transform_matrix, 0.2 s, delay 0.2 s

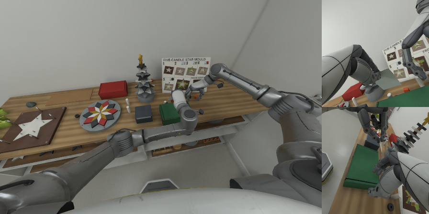R 631 -298 154, -11 1 -99, 23 97 -1, 49, tips 13 18 134, 25 83 136, 7 83 135, -12 84 132. L 615 -159 213, 71 5 -70, -69 -17 -70, 0, tips 17 -41 133, 19 -52 134, 7 -48 68, -11 -47 61. Base. Head -6 50. Camera 132 -12 698, 64 -7 -77, -11 -99 0
right matrix: -0.967 0.232 -0.106 0.631 0.232 0.973 0.013 -0.298 0.106 -0.012 -0.994 0.154; gripper: 0.049; thumb: 0.013 0.018 0.134; index: 0.025 0.083 0.136; middle: 0.007 0.083 0.135; ring: -0.012 0.084 0.132
left matrix: 0.153 -0.689 0.709 0.615 -0.984 -0.170 0.047 -0.159 0.088 -0.705 -0.704 0.213; gripper: 0.000; thumb: 0.017 -0.041 0.133; index: 0.019 -0.052 0.134; middle: 0.007 -0.048 0.068; ring: -0.011 -0.047 0.061
base: 0.000 0.000 0.000
head: -0.110 0.872

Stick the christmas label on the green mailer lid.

right matrix: -0.992 0.061 -0.110 0.645 0.072 0.992 -0.100 -0.324 0.103 -0.107 -0.989 0.161; gripper: 0.050; index: 0.025 0.084 0.136; middle: 0.007 0.084 0.136
left matrix: 0.152 -0.691 0.706 0.626 -0.984 -0.175 0.040 -0.175 0.096 -0.701 -0.707 0.214; thumb: 0.018 -0.052 0.129; index: 0.021 -0.041 0.129
head: -0.111 0.870
